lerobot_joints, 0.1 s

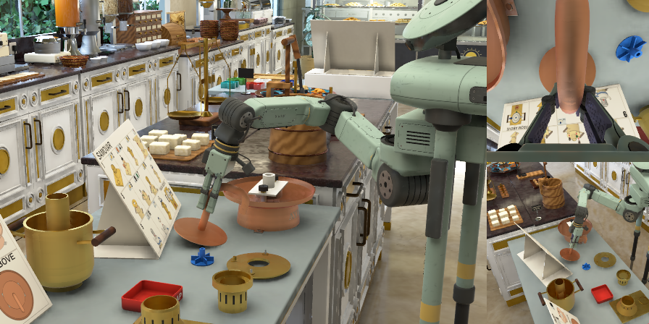R joints 41 106 -76 116 -85 86 -118, 688 162 104, 29 8 -95, -26 96 0, 20. Torso joints 552. Base. Camera -338 1616 668, 52 -82 -25, -84 -54 0
{"j1.pos": 41.1, "j2.pos": 105.7, "j3.pos": -76.4, "j4.pos": 116.1, "j5.pos": -85.5, "j6.pos": 86.5, "j7.pos": -117.7, "grip.pos": 17, "t1.pos": 552.1, "forward.pos": 0.0, "left.pos": 0.0, "turn_left.pos": 0.0}

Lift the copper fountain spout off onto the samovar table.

{"j1.pos": 41.0, "j2.pos": 105.7, "j3.pos": -76.4, "j4.pos": 116.0, "j5.pos": -85.4, "j6.pos": 86.5, "j7.pos": -117.7, "grip.pos": 28, "t1.pos": 552.1, "forward.pos": 0.0, "left.pos": 0.1, "turn_left.pos": 0.0}
